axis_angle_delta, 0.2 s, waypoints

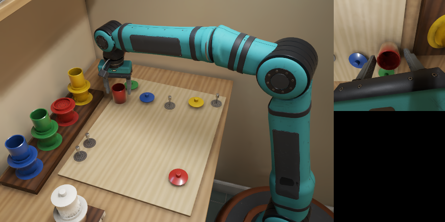R 762 45 59, 0 0 -100, 87 50 0, 70. Camera 125 653 768, 41 -60 -69, -83 -56 0

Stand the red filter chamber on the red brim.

position: -0.1 0.0 0.0; gripper: 4.5
